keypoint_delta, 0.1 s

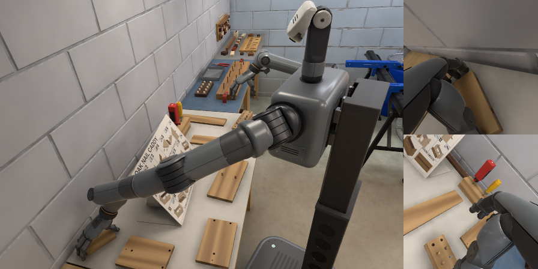R 169 661 1309, 0 100 0, -100 0 -7, 96, tips 16 -13 122, 29 106 123, 6 107 124, -18 107 121. L -470 884 615, -6 100 0, 77 4 64, 96, tips 17 27 115, 30 -118 116, 6 -120 117, -19 -119 113. Base. Camera 892, -5 57 82, 100 8 0

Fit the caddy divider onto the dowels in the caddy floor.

R499500500t500500500i500500500m500500500r500500500 L500502500499500499499499499t500498501i500500500m500500500r500499500 B500500500
